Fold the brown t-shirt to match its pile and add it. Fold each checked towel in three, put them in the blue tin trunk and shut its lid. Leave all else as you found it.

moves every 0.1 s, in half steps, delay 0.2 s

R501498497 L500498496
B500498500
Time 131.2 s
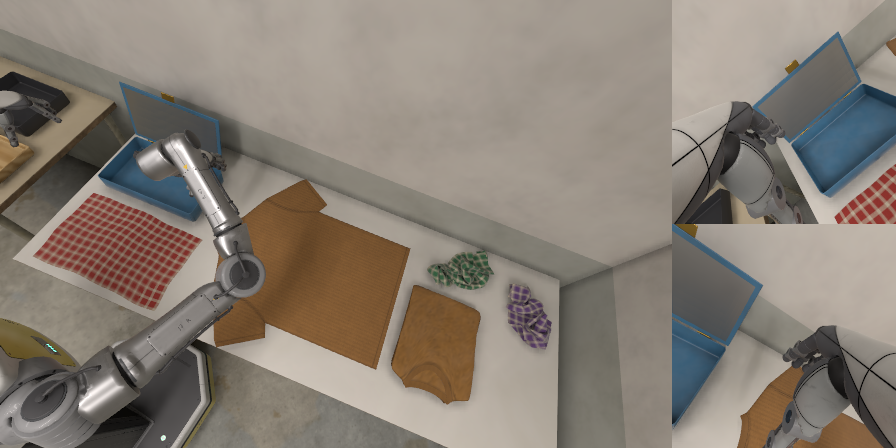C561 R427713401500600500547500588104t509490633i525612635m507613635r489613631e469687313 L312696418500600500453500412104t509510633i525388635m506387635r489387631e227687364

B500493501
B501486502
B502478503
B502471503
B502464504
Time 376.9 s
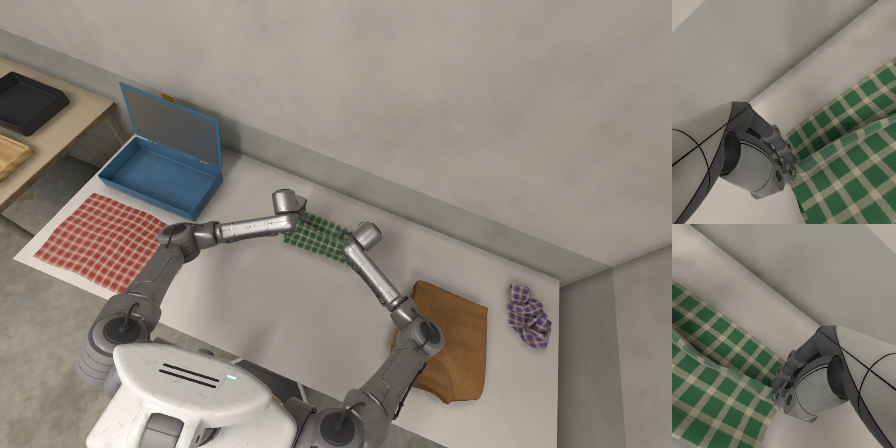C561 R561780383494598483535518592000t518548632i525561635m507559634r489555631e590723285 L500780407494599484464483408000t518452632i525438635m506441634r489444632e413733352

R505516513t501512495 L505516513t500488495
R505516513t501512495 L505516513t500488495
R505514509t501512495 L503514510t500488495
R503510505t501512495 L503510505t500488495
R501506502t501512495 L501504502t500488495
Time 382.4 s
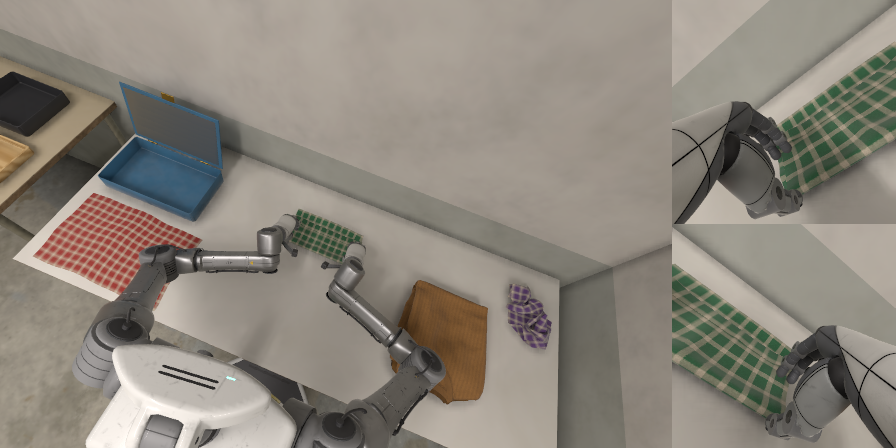C561 R553782368504599511536488593047t513519634i525582636m507583635r489584631e594736266 L495782390505599512464513407047t513481634i525418635m506417635r488417632e398746340

R500508500 L499508498
R500518500 L500520500
R500522500 L500522500
R500520500502500499500 L500518500
R499516498 L500516500
R499514498 L498514501500500500500
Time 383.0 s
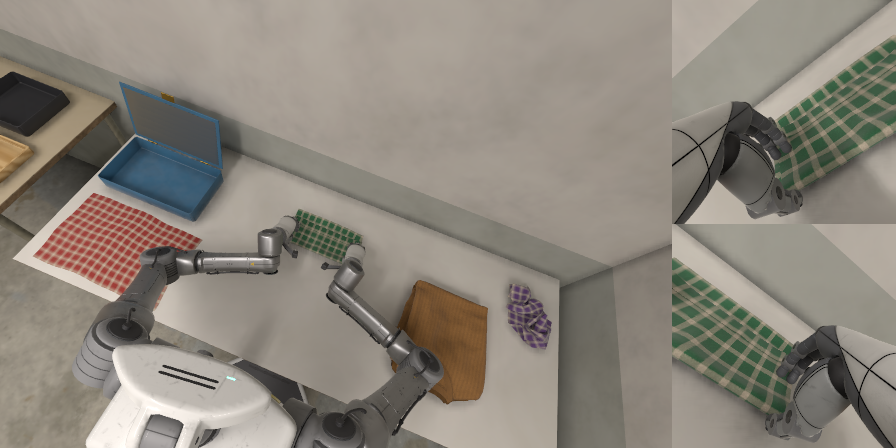C561 R553785368504599511536488593047t513519634i525582636m507583635r489584631e593737266 L496786390504599512464513407047t513481634i525418635m506417635r488417632e398748339

R499512498 L497510499
R499510498 L499508498
L499506498
L499504498
Rt500499500
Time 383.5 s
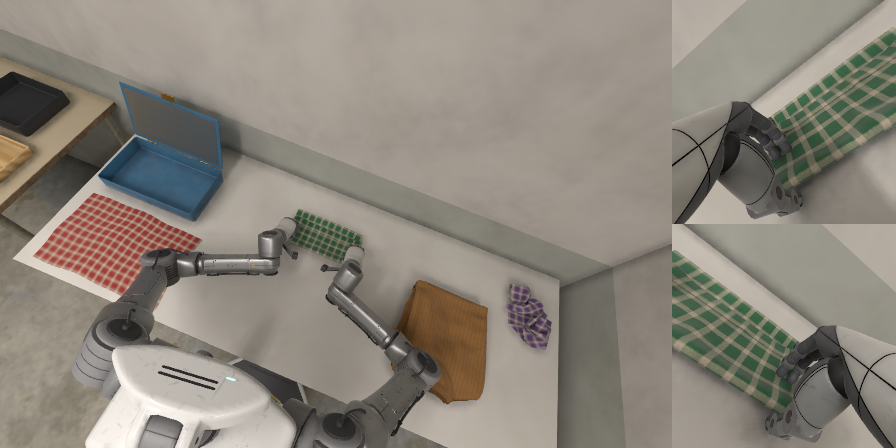C561 R553789368505599511536488593047t513519634i525582636m507583635r489584631e592739265 L496789391504599512464512407047t513481634i525418635m506417635r488417632e398749338

Lt500501500
Rt500501500i500498500m500499500r500498500 Lt500499500i500502500m500502500r500502500
Rt500503500 L500504500t500497500m500501500
R500502500t501508499i500495499m500498500r500496500 Lt501492499i499504500m500502500r500504500
R499502503t501516497i499492498m500496499 L501504502t501484497i499508499m500504499
Rt502523495i499488498m500494499 Lt502477495i499512498m500507499
Rt501517496i499490498m500494499 Lt501482496i499510498m500507499
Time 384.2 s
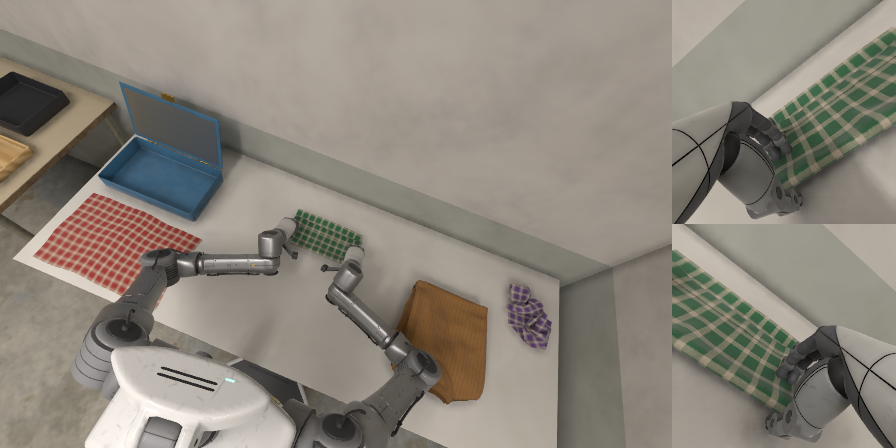C561 R553789368505599511536488593044t514521634i525580635m507581635r489581631e592739265 L496789390504599511464512407044t514479634i525420635m506418635r488419632e399749338

Rt498489503i501505502m500500501 Lt498511503i501495501m500500501
Rt497482504i501509502 Lt497518504
Rt497483503i501509502
Ri500503500 Lt498509501
Rt499497501i500498500m500498500r500497500 Lt499504501i500502500m500501500r500502500
